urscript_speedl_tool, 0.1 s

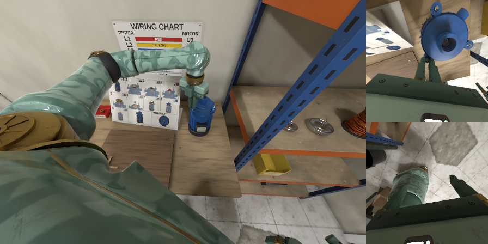R 350 606 -85, 1 100 -1, 73 -1 -68, 110. L 43 378 419, 0 100 0, 82 0 -57, 10. Base. Head 36 50. Camera 593, 0 77 64, 100 0 0

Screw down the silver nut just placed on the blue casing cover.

speedl(in_tool([0.000, 0.000, 0.000, 0.00, 0.00, 0.00]), a=5) # right
rq_move(0) # right
speedl(in_tool([0.002, -0.005, -0.001, 0.00, -0.05, 1.84]), a=5) # left
rq_move(254) # left
set_base([0.000, 0.000, 0.00])
set_head([0.00, 0.00])
